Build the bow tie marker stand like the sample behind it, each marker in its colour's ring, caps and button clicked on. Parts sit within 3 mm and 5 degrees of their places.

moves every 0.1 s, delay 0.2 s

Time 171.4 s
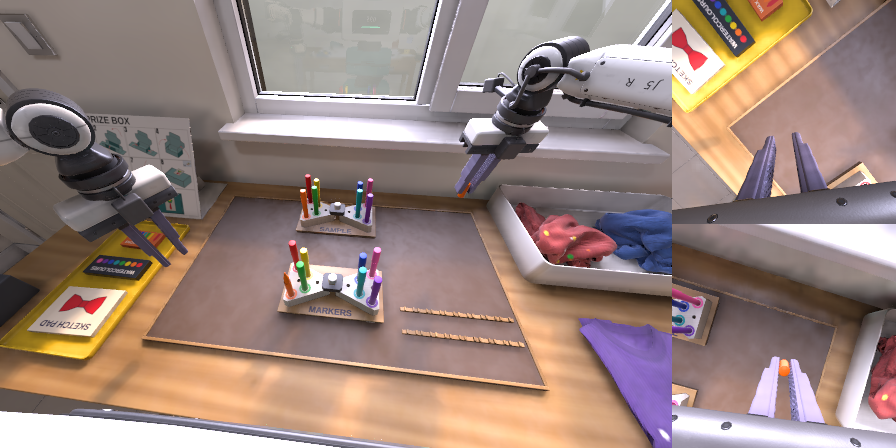C547 R576586359500599517600499505015e606515279 L418594316500600500558500582025e368525260

R453500477499494500500
R453500477500494500500
R453500477500494501500
R453500477499494501500
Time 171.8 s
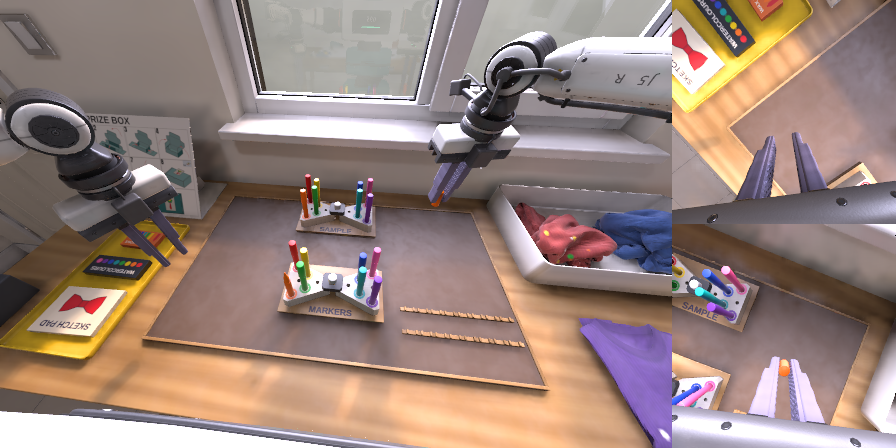C547 R553584347498599517599499515015e603510280 L418594316500600500558500582025e368525260

R454500477499494500500
R454500476500495500500
R453500476500495501500e477491509
R453500477500494501500
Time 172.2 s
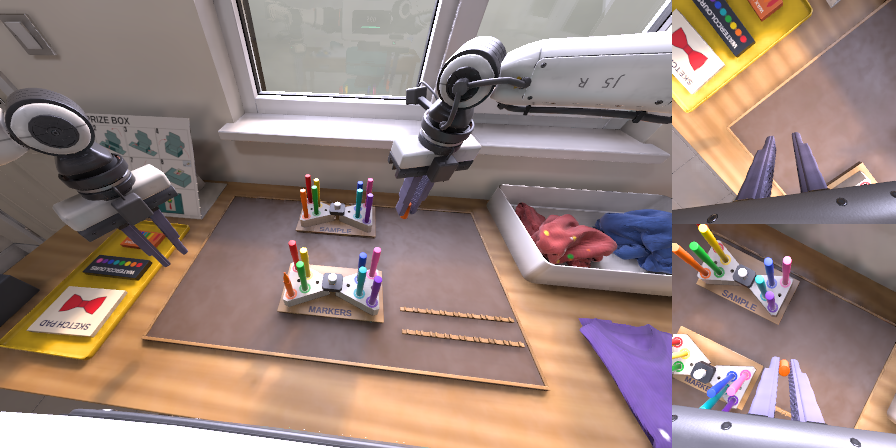C547 R536584339497599516598499522015e597508283 L418594316500600500558500582025e368525260

R454500477499494500500
R454500476499494500500
R453500476500494501500
R453500477500495501500
